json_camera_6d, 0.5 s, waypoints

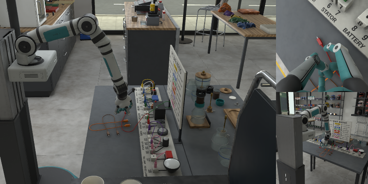R -90 113 1974, 5 57 82, -12 82 -56, 39, tips 0 28 99, 20 -6 147, 16 21 108, -16 21 108, -19 -6 146. Base. Camera 1022, 2 -90 -44
{"arm": {"position": [-0.090, 0.113, 1.974], "rotation": [0.991, 0.073, -0.113, -0.125, 0.821, -0.557], "gripper": 0.039, "thumb": [0.000, 0.028, 0.099], "index": [0.020, -0.006, 0.147], "middle": [0.016, 0.021, 0.108], "ring": [-0.016, 0.021, 0.108], "little": [-0.019, -0.006, 0.146]}, "base": [0.000, 0.000, 0.000]}

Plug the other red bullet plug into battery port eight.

{"arm": {"position": [-0.085, 0.132, 2.020], "rotation": [0.991, 0.073, -0.113, -0.124, 0.820, -0.558], "gripper": 0.038, "thumb": [0.000, 0.028, 0.100], "index": [0.019, -0.006, 0.147], "middle": [0.016, 0.022, 0.109], "ring": [-0.016, 0.022, 0.109], "little": [-0.019, -0.005, 0.146]}, "base": [0.000, 0.000, 0.000]}
